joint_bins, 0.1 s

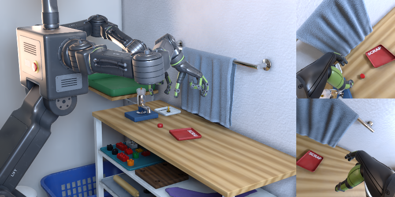R joints 103 85 -96 130 -118 79 -111, 412 -364 225, 0 2 -100, 93 -36 -1, 92, tips 15 -7 124, 24 101 125, 6 101 125, -10 40 66, -21 39 60. L joints 98 6 -105 98 57 -72 90, 475 -91 162, 1 1 -100, -98 21 -1, 57, tips 15 -11 124, 23 -82 126, 6 -83 125, -10 -41 66, -21 -39 60. Torso joints 381. Base. Camera -692 -1605 681, 57 78 -28, 81 -59 0

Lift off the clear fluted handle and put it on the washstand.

128 128 128 128 128 128 128 245 128 128 128 128 128 128 128 128 128 128 128 128 128 128 128 129 143 128 140 127 129 125 149 128 128 128 128 128 128 128 128 128 128 128 128 128 128 128 128 128 128 128
